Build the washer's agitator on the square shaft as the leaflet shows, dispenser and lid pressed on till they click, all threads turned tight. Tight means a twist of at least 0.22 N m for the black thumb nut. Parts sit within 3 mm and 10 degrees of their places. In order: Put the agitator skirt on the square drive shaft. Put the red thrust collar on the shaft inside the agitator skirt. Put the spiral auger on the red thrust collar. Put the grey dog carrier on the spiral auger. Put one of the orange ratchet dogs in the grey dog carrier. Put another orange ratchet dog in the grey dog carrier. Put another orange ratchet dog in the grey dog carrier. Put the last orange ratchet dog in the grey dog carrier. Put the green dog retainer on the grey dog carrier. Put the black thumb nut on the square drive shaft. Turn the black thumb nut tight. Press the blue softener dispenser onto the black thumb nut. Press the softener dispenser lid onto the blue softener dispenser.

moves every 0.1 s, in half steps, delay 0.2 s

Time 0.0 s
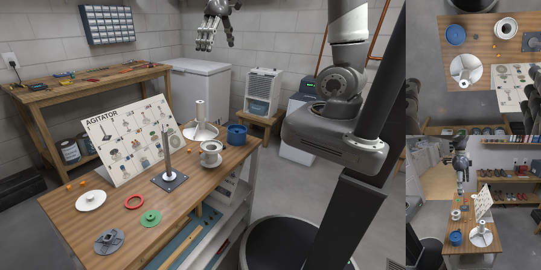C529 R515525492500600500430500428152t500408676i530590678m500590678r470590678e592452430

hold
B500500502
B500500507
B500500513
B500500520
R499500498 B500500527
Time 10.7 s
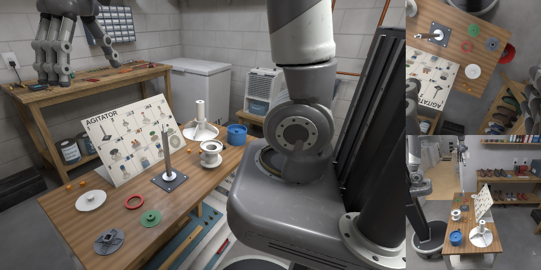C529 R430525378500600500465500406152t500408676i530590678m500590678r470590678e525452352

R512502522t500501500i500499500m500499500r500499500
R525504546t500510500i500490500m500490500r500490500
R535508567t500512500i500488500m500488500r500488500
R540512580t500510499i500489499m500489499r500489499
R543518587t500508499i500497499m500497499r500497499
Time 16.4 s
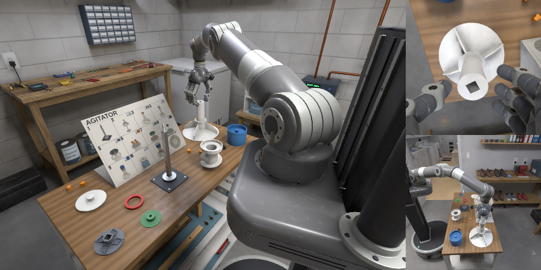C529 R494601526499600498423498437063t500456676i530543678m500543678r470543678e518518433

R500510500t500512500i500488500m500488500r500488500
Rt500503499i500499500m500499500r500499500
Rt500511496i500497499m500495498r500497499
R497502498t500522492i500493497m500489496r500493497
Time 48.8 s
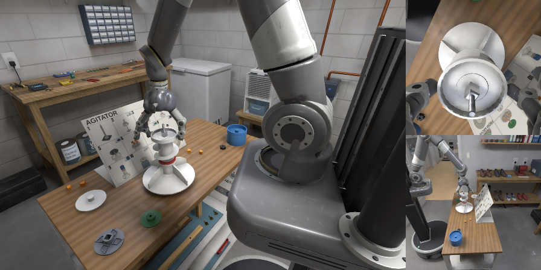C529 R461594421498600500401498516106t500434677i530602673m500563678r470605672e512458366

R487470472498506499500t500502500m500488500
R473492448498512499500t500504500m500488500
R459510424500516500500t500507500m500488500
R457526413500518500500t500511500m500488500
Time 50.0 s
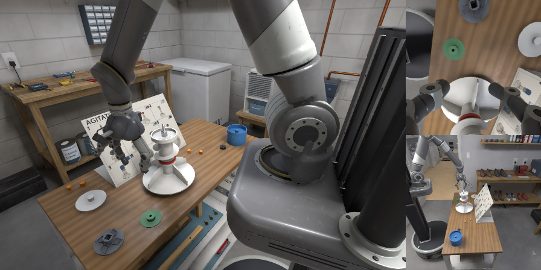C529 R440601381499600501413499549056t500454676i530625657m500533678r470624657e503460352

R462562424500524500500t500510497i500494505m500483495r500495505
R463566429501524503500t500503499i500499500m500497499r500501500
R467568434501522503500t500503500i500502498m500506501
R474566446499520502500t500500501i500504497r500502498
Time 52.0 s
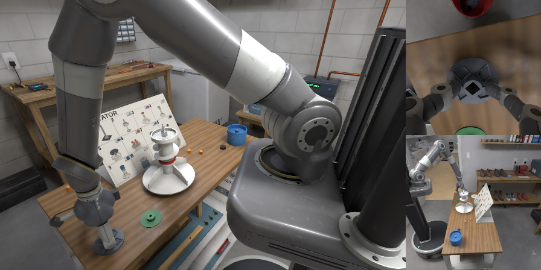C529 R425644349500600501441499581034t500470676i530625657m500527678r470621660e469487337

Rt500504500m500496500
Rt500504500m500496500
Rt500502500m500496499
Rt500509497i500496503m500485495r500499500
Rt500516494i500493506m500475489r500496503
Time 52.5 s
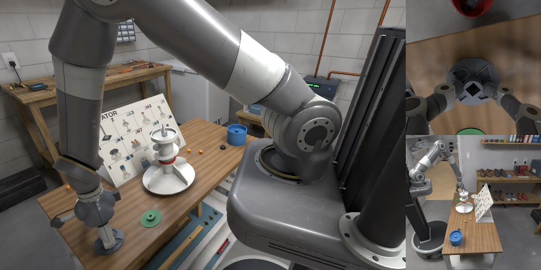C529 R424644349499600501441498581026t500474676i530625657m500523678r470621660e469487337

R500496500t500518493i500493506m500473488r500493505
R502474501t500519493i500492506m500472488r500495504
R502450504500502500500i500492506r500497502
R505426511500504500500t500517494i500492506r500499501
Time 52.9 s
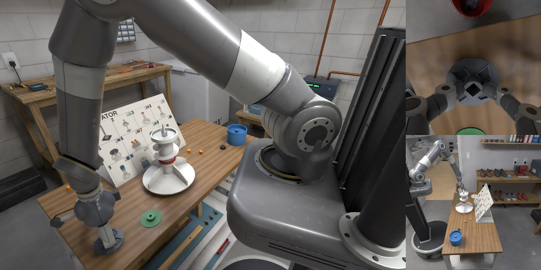C529 R425643349499600501441499581024t500476675i530618663m500522678r470611668e470487337

R509412518500508500500i500492505m500470487
R514408529500510500500i500493505r500497502
R521408541501510498500i500495503r500498501
R525410548501510498500
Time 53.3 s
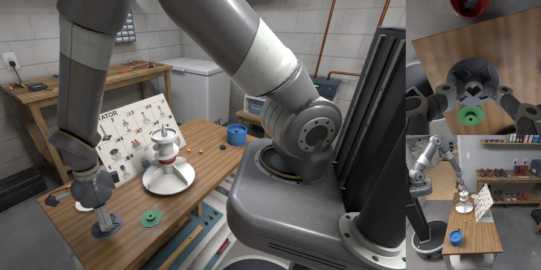C529 R427623353498600501445498584023t500476675i530607671m500522678r470609670e482473337

R528416555499512497500i500499500r500499501
R529420561499514497500i500498501r500496502
R531422564499514497500i500497501r500497502
R535426567501514498500
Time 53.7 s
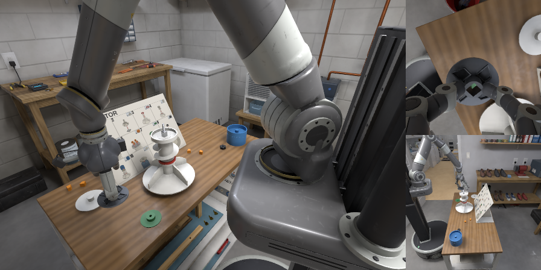C529 R433604365499600501454498589023t500476675i530604672m500522678r470606672e497463341

R537428571501514498500i500496502r500498501
R536432575499514497500i500495502r500500499
R537438578499514497500
R538442579501516498500i500496501r500498501
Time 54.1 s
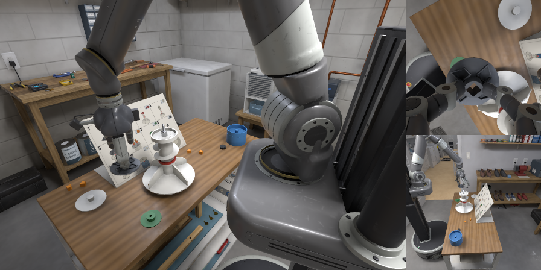C529 R440590378499600501462498592023t500476675i530600674m500522678r470603673e507457344

R542444581501516498500i500498501r500494503
R542448584500514500500
R543454587500512500500
R543464587499512497500r500496501
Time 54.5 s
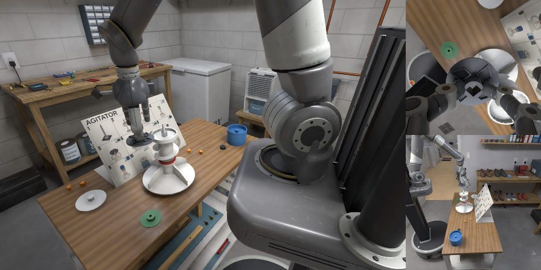C529 R449577396499600501473499596023t500476675i530595676m500522678r470600674e517454349

R540476580499512497500
R534496568501512498500
R526512554501510498500e478508507
R518524534501508498500e474508507
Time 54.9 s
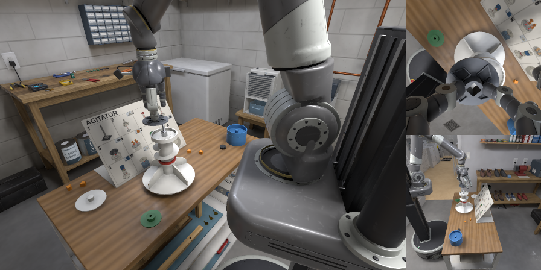C529 R459570416500600501483499599023t500476675i530595676m500522678r470595676e520453354

R508530517503508499500e479506505
R503520507
hold
R501500498500500500500
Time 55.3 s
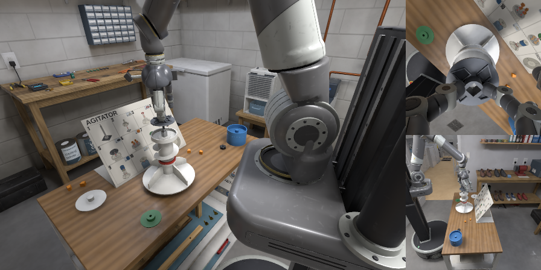C529 R462576421500600501489499599023t500476675i530595676m500522678r470594676e515455355

hold
hold
R501502498504500501500
R499506497509500501500
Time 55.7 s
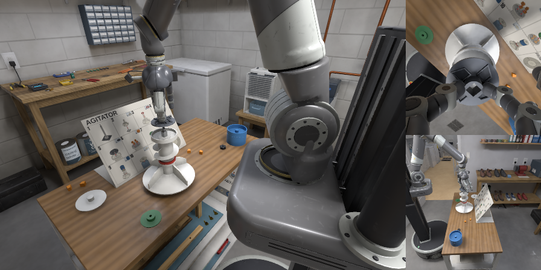C529 R462576421500600501489499599023t500476675i530595676m500522678r470594676e515455355

R499512497
R500520500
R500524500502500501500
R500524500
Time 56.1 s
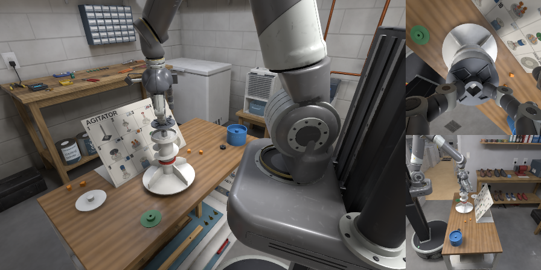C529 R462579421500600505489495599023t500476675i530595676m500522678r470595676e515455354

R501522498
R500522500
R500522500
R502520501
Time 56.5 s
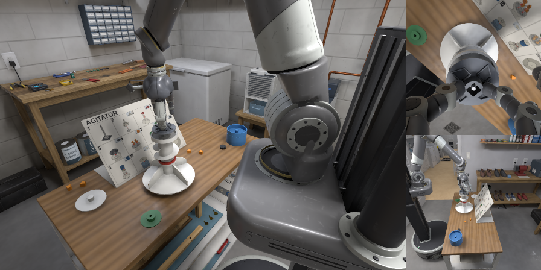C529 R462583421500600506489494599023t500476675i530595676m500522678r470595676e513456355

R500512500
hold
hold
R500506500
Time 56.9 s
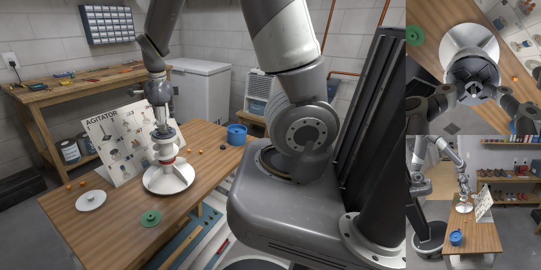C529 R462587421499600506489494599023t500476675i530595676m500522678r470595676e510457355

R500516500
R500518500
R500514500m500470486
R500508500
hold
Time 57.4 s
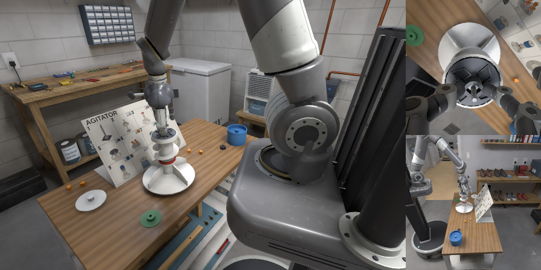C529 R462590421499600506489494599023t500476675i530595676m500522678r470595676e508458356

hold
Rt500508497m500484494
R500500500t500501500m500499500
Rt500498500m500501500
Rt500497500m500503500
Rt500496500m500503500
Rt500495500i500509496m500505500r500509496
Rt500494501i500517491r500516492
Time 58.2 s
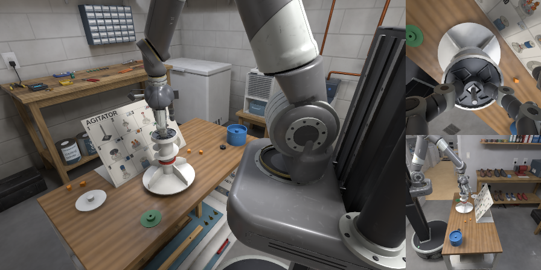C529 R462590421499600506489494599028t500474675i530595676m500525678r470595676e508458356

R501498498t500499501i500528481m500498500r500528482
R498484499t500502500i500520485m500492498r500521486
R491466499t500510498i500506495m500483495r500507495
R465456495500496500500t500516495i500492506m500476491r500496503
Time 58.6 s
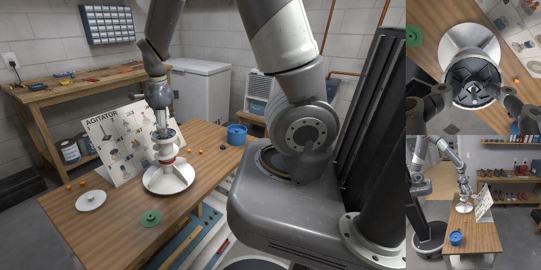C529 R461589421499600506489494599032t500471676i530620661m500525678r470621661e509457356

R436456491500492500500t500500501i500504497m500505502r500501499
R414462488500490500500r500509492
R402468485500490500500
R396474483500488500500r500505496
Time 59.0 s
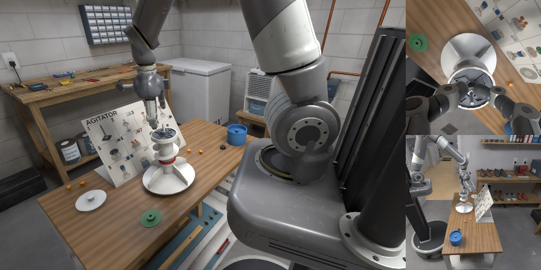C529 R449579419499600506484494598020t500477675i530622659m500519677r470619662e508458354

R395478484500486500500r500503497
R395482485500486500500r500501499
R395486484500486500500
R395492485502484501500
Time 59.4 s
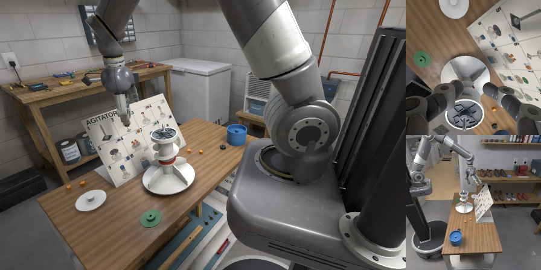C529 R425574415499600506474494596028t500473676i530625657m500525678r470624657e495464354

R395496485501482503500
R395502485501482503500
R395506484501484503500
R395514484501484503500
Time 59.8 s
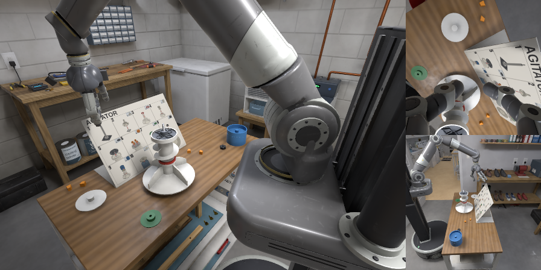C529 R402573412498600506462494592028t500473676i530625657m500525678r470625657e482475356

R395520485501482503500
R402530487501482503500
R409540489501482503500
R419554488501482503500
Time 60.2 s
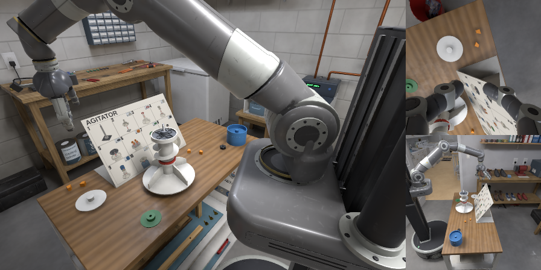C529 R378577409497600506450493586028t500473676i530625657m500525678r470625657e467492360

R431566492501482503500
R450574495501482503500
R469582499501484503500
R486592500501484503500
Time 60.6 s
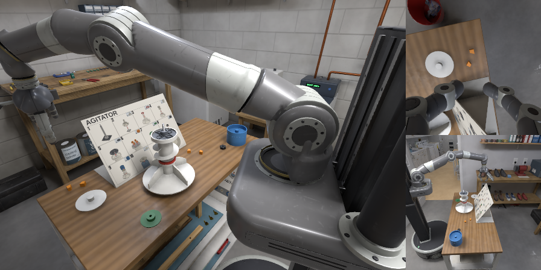C529 R363591406497600506438493578028t500473676i530625657m500525678r470625657e457514366

R494602501501484503500
R499608502501486503500
R501608503501488503500
R499600502501488503500
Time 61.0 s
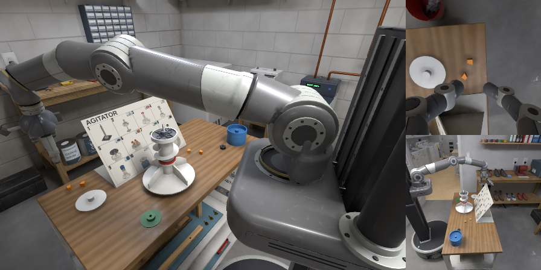C529 R361613406495600505429493570028t500473676i530625657m500525678r470625657e455524367

R501588503501488503500
R501568503501490503500
R501550503501492503500
R500528500502494501500
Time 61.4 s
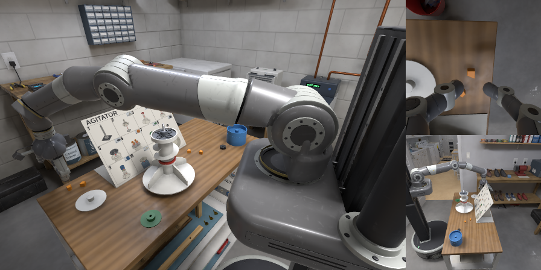C529 R361632406494600505424492565028t500473676i530625657m500525678r470625657e453532368

R500510500
hold
hold
R502512501499502502500
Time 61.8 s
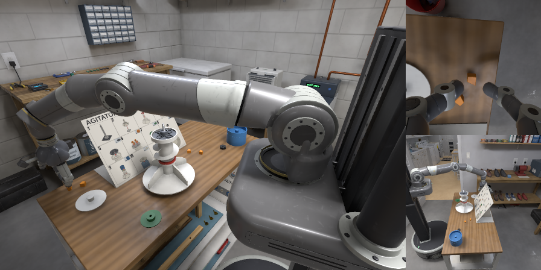C529 R361637406494600505422492562028t500473676i530625657m500525678r470625657e453536369

R500524500500506500500
R500532500500504500500
R500530500t500504500m500496500
R500526500t500505500m500495500
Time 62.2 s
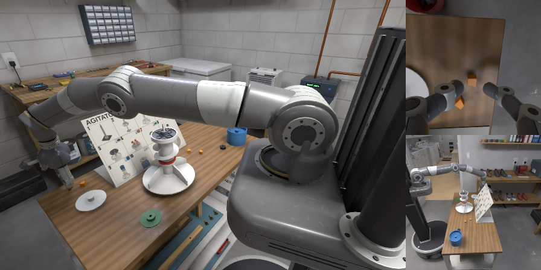C529 R361640406494600506423492564028t500473676i530625657m500525678r470625657e453538369

R498518499t500505500m500495500
R500512500t500505500m500495500
Rt500505500m500495500
Rt500505500m500495500
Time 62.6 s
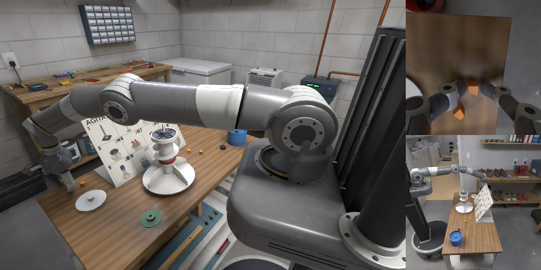C529 R361645406493600505423492564018t500479676i530625657m500519678r470625657e453543370

Rt500502500m500494500
Rt500503498i500499501m500494497r500499501
Rt500508497i500495504m500488494r500495504
R500498500t500512495i500493506m500483492r500493506
R500476500i500493506r500493506
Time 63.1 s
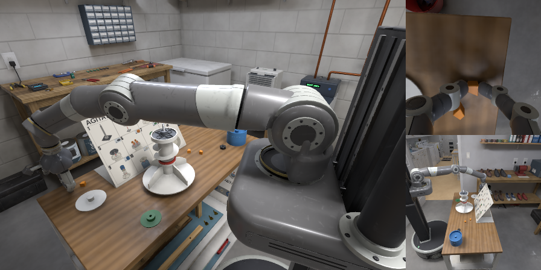C529 R361645406493600505423492564013t500480676i530625657m500516679r470625657e453543370

R500448500i500492506r500492506
R502420501i500492506r500492506
R503402499i500492506r500492506
R507394500i500492505r500492505
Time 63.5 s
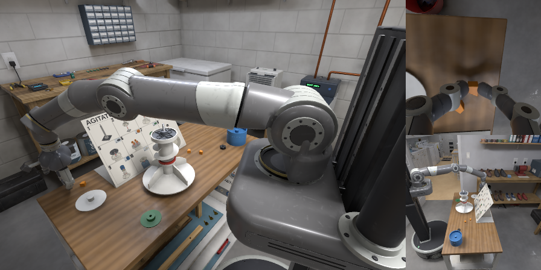C529 R361640406493600505423491564011t500482675i530616664m500515677r470616664e453538369

R513392502e514426483
R519394503
R525396505i500495502r500495503
R533398508i500494503r500494503
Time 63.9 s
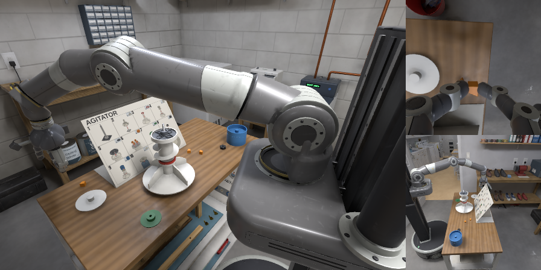C529 R363614407492600506423491564011t500482675i530605671m500515677r470605671e457516365

R539400510i500494503
R548402511i500494503
R555406511r500496501
R563412511
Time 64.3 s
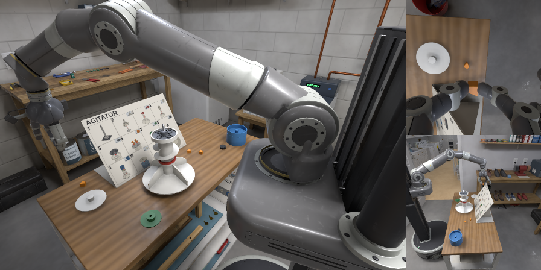C529 R371592408492600506423490564011t500482675i530599674m500515677r470599674e464498363

R569420513i500498501r500497501
R576426515
R583432517499498497500
R589440519
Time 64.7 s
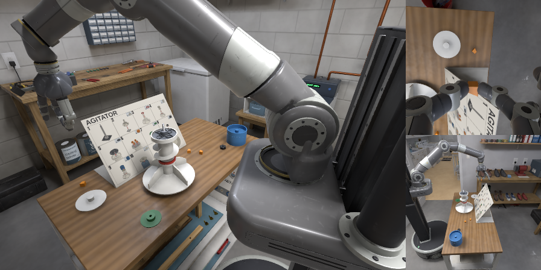C529 R383575410492600506423490564011t500482675i530596676m500515677r470596675e474484361

R592448521
R596456522
R600466519
R605476520
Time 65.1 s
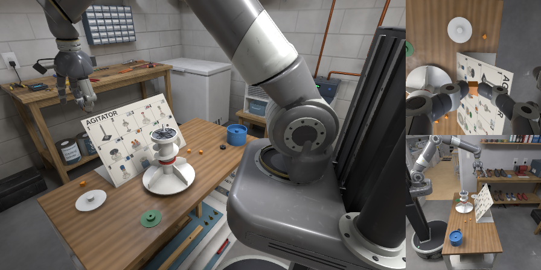C529 R402561414492600506423490563011t500482675i530595677m500515677r470595676e489469359

R606484521
R605494523
R605506523
R602518520
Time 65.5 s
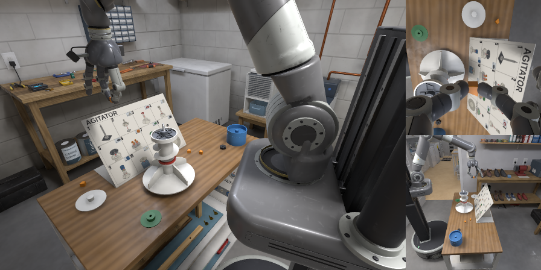C529 R428555418492600506423490563011t500482675i530595677m500515677r470595676e510457357

R599528518499500497500
R591540518
R581552516
R566564513
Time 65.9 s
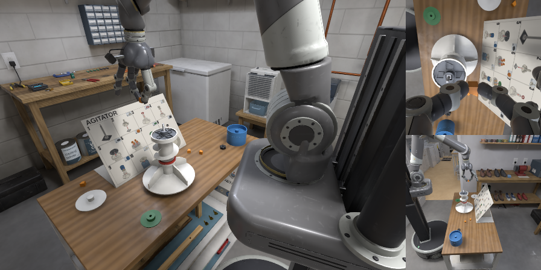C529 R450560423493600505423491563011t500482675i530595677m500515677r470595676e522453356

R551572510
R532574507
R519570503
R509558501
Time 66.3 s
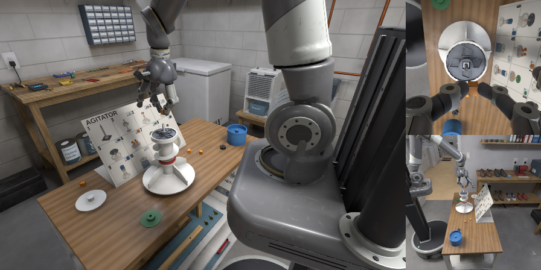C529 R464575425493600505423492563011t500482675i530595677m500515677r470595676e522453359

R503544499
R500524500
hold
hold
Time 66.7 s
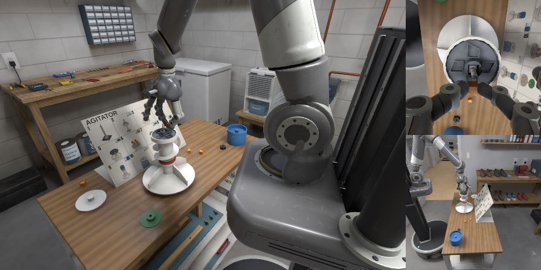C529 R466587425494600505423492563011t500482675i530595677m500515677r470595676e516455362

hold
hold
R498504499498500499500
R496508499498502496500
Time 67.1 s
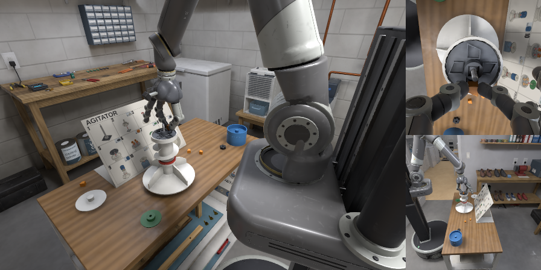C529 R466587426493600505423492563011t500482675i530595677m500515677r470595676e517455361

R497510501
R498510499
R501508498
R500508500
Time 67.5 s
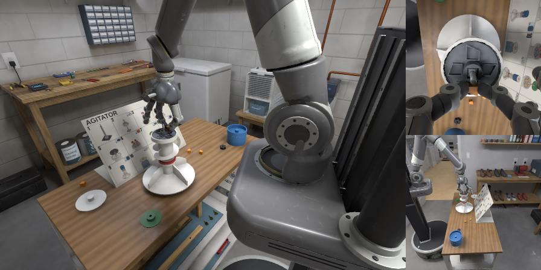C529 R465589425495600504423494564011t500482675i530595677m500515677r470595676e514456362

R500508500
hold
hold
R500500500t500505498m500492497
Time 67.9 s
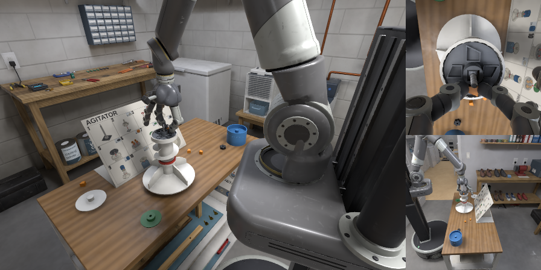C529 R465590425495600504423494563010t500482675i530595677m500515677r470595676e513457363

R500498500t500499500m500499500
Rt500498500m500501500
Rt500497500m500502500
Rt500497500m500503500
Rt500495500i500509496m500506500r500508496
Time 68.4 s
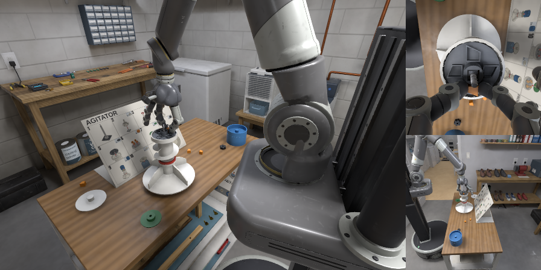C529 R465590425495600504423494563014t500480675i530595677m500517678r470595676e514457363

Rt500496500i500517491r500519490
Ri500517490r500520488
R500496500t500497500i500513491m500503500r500517488
R501476503498502499500i500511491r500512491
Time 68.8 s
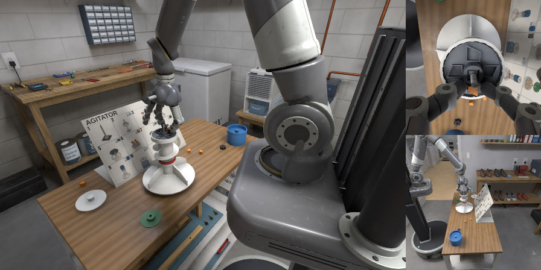C529 R465590425495600504423494563023t500476675i530604673m500522678r470604672e514457363

R503454507497504501500i500511491r500508494
R506452516498508503500r500504496
R510462528496514502500i500505496
R515482546493520503500r500502498
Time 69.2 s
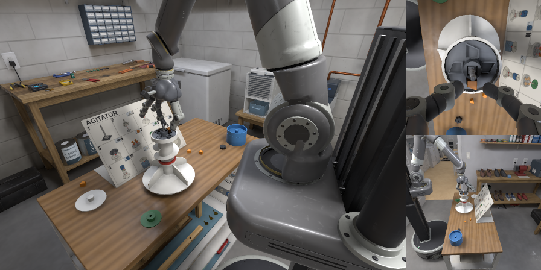C529 R465583426495600503425494565029t500473676i530621660m500525678r470624658e518455361

R519502566494522506500
R526524580494522506500e463524545
R528542587494524506500
R527558586496526507500
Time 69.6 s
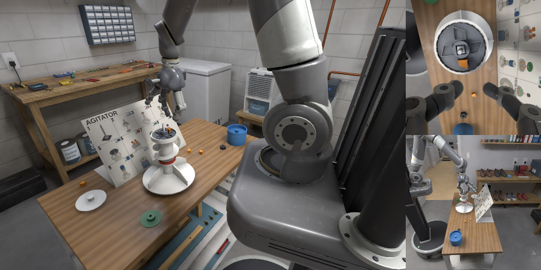C529 R468580436492600501434494575029t500473676i530625657m500525678r470622660e516456365

R527566581494528508500
R526572576496528509500
R524578569499528509500
R521584562499528509500
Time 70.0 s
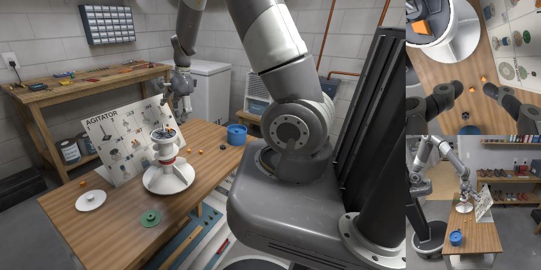C529 R475594457487599497453496588029t500473676i530625657m500525678r470623659e506468385

R519588554498528511500
R513592538498528511500
R509594523499526509500
R503588509502522508500
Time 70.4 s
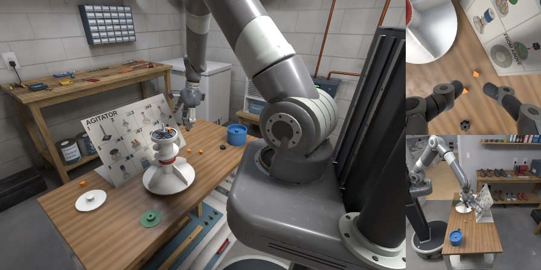C529 R480613470480598497473497596029t500473676i530625657m500525678r470623659e503480401

R502580501502522508500
R501564498500520507500
R499546497501514506500
R499524497502508504500
